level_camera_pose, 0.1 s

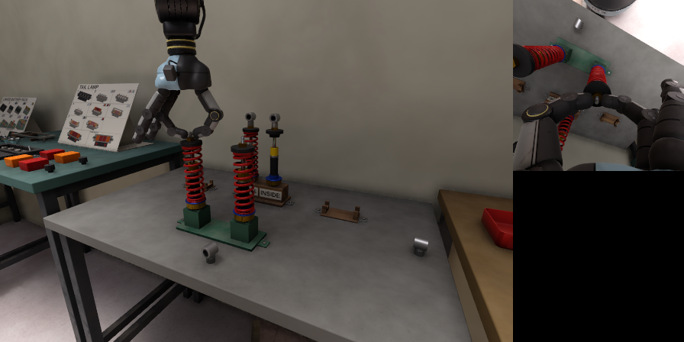R -158 108 615, 1 100 0, -100 1 8, 11, tips 0 -20 158, 30 111 168, 0 14 160, -30 110 169. Camera 343, 0 30 95, 100 0 0
R461527404501600500400501508011t500500500i500500500m500500500r500500500

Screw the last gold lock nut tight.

R461527404500600501413500549000t500512494i500492505m500482489r500499500
